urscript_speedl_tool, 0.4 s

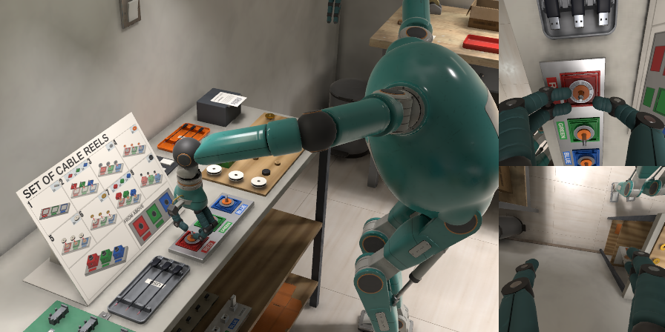R 309 784 2312, 0 100 0, -25 0 -97, 126, tips 0 -75 146, 12 74 147, -12 74 147. L -141 1020 1328, 0 100 0, -83 0 55, 27, tips 0 23 130, 12 -21 131, -12 -21 131. Base. Camera 1058, 0 53 85, 100 0 0

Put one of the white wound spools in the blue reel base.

speedl(in_tool([0.000, 0.000, 0.000, 0.00, 0.00, 0.00]), a=5) # right
rq_move(0) # right
set_thumb([0.000, 0.000, 0.000]) # right
set_index([0.000, 0.000, 0.000]) # right
set_middle([0.000, 0.000, 0.000]) # right
speedl(in_tool([-0.194, 0.001, -0.025, -0.01, 0.00, 0.32]), a=5) # left
rq_move(160) # left
set_thumb([0.000, 0.017, 0.000]) # left
set_index([0.000, -0.020, 0.000]) # left
set_middle([0.000, -0.020, 0.000]) # left
set_base([0.000, 0.000, 0.000])
